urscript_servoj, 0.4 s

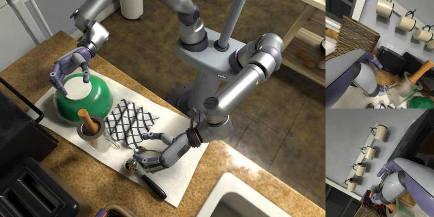R joints 16 30 72 112 33 -41, 723 -300 284, 63 77 13, 77 -63 1, 56, tips 16 15 137, 26 88 138, 6 88 138, -15 88 133. L joints -16 55 46 38 23 10, 766 -39 164, 19 -89 -41, -98 -17 -7, 55, tips 17 -15 136, 26 -87 138, 6 -87 138, -15 -87 134. Camera 929 91 848, -41 -18 -89, -47 88 4
servoj([0.2740, 0.5243, 1.2632, 1.9594, 0.5780, -0.7077]) # right
rq_move(120) # right
set_thumb([0.016, 0.015, 0.137]) # right
set_index([0.026, 0.088, 0.138]) # right
set_middle([0.006, 0.088, 0.138]) # right
set_ring([-0.015, 0.088, 0.133]) # right
servoj([-0.2852, 0.9524, 0.8098, 0.6712, 0.4046, 0.1712]) # left
rq_move(122) # left
set_thumb([0.017, -0.015, 0.136]) # left
set_index([0.026, -0.087, 0.138]) # left
set_middle([0.006, -0.087, 0.138]) # left
set_ring([-0.015, -0.087, 0.134]) # left

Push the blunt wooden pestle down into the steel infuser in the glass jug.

halt
